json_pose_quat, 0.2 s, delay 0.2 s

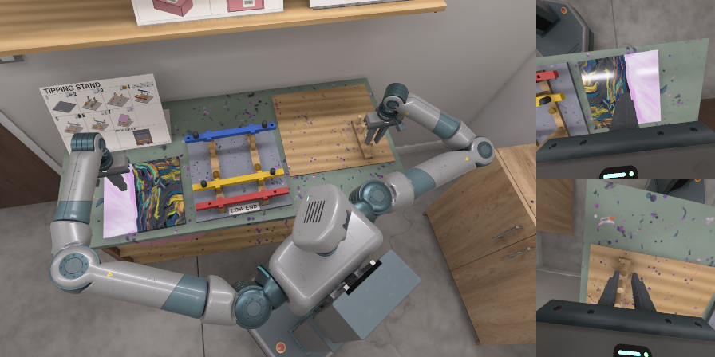R 266 -533 115, 0 1 -100, 46 89 1, 28. L 659 336 185, 0 0 -100, 46 89 0, 0. Base. Camera -43 283 1228, 35 -30 -89, -63 -77 1
{"right": {"position": [0.266, -0.533, 0.115], "rotation": [0.002, -0.236, -0.972, -0.004], "gripper": 0.028}, "left": {"position": [0.659, 0.336, 0.185], "rotation": [0.000, -0.235, -0.972, 0.000], "gripper": 0.000}, "base": [0.000, 0.000, 0.000]}

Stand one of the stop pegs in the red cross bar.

{"right": {"position": [0.263, -0.537, 0.112], "rotation": [0.002, -0.236, -0.972, -0.001]}, "left": {"position": [0.659, 0.336, 0.184]}}
